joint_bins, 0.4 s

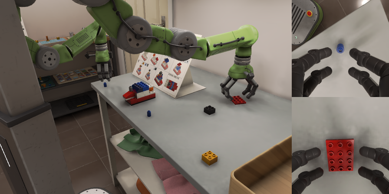R joints 25 35 25 33 143 112 -15, 594 -438 21, 0 0 -100, -69 73 0, 58, tips 18 -37 138, 18 37 137, -18 37 137, -18 -37 137. L joints -1 -35 72 71 127 139 -17, 419 192 53, 0 0 -100, 81 58 0, 28, tips 18 22 147, 18 -22 147, -18 -22 147, -18 22 147. Torso joints 706. Base. Camera -314 -684 469, 69 58 -44, 61 -79 -7

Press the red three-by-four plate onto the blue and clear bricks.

128 133 118 125 134 116 134 107 128 130 125 128 125 124 128 125 124 128 131 124 128 128 128 128 128 128 128 56 128 128 128 128 128 128 128 128 128 128 128 128 128 128 128 128
